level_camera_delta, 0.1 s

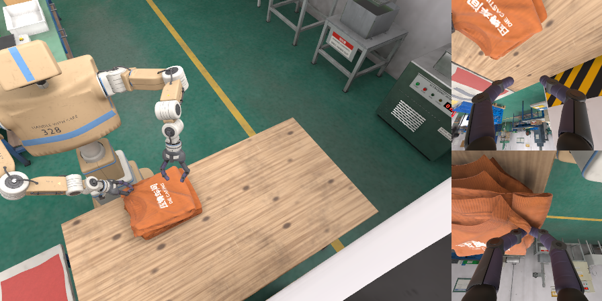R -486 1291 615, 51 80 32, -53 0 85, 0, tips 0 -6 147, 0 10 148. L -204 1008 528, -6 90 -43, 99 0 -13, 45, tips 0 31 146, 0 -31 147. Base. Camera 2178, 1 83 55, 100 -1 0

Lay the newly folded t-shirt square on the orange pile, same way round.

R503501500500500500501t500536474i500452460 L500500500500500500499t500500500i500500500 B500500500
